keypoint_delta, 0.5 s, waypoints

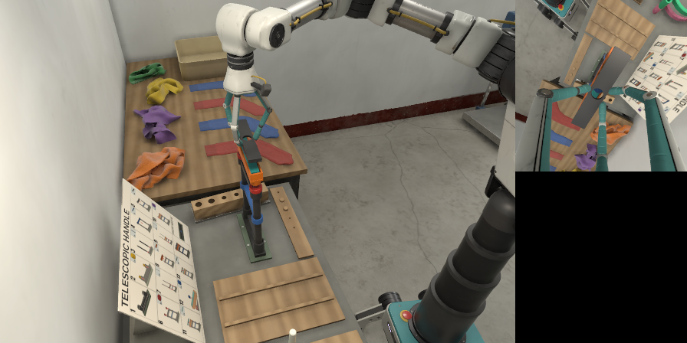R -44 548 775, 0 100 1, -97 0 -24, 35, tips 0 -29 199, 17 13 198, -17 13 198. Base. Camera 951, -1 65 76, 100 2 0

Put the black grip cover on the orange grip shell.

R500503500485500496513500503t500509498i497495499m503495499 B500500500
